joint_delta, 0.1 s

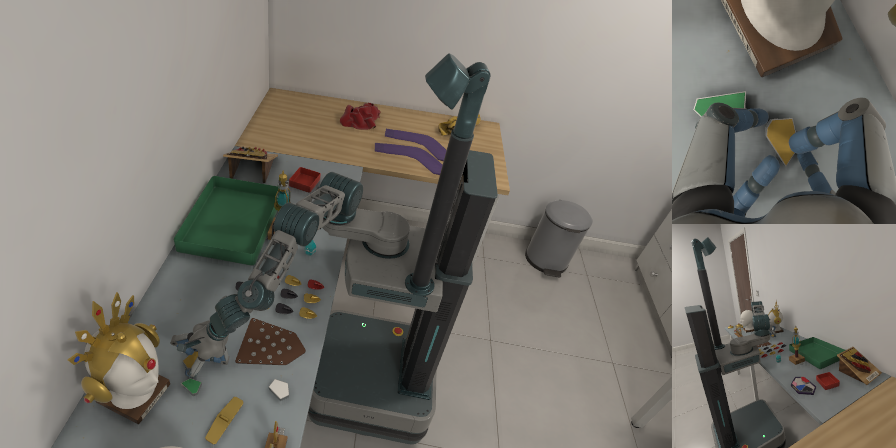R joints 0 -71 68 60 32 34 133, 545 472 780, 47 5 -88, 12 -99 0, 63, tips 0 -41 157, 21 0 125, 0 41 157, -21 0 125. Torso joints 576. Base. Camera 102 1210 2034, 8 -75 -66, -98 -17 8

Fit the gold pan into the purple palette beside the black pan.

R500500500500500500500489t500508500i500500500m500492500r500500500 B500500500
